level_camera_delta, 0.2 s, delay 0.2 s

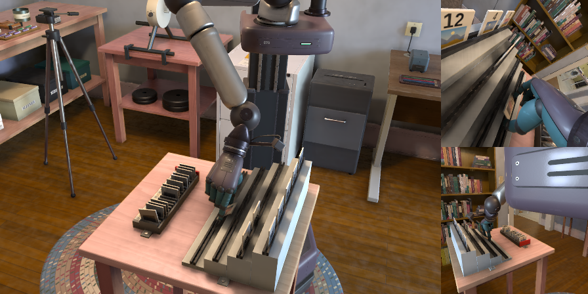R 25 674 838, -9 100 1, -35 -2 -94, 37, tips 15 11 124, 15 82 126, 7 43 74, -10 40 66, -22 40 59. Base. Camera 720, 1 51 86, 100 -2 0

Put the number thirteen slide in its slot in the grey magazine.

R500508500500500500501t500500500i500500500m500500500r500500500l500500500
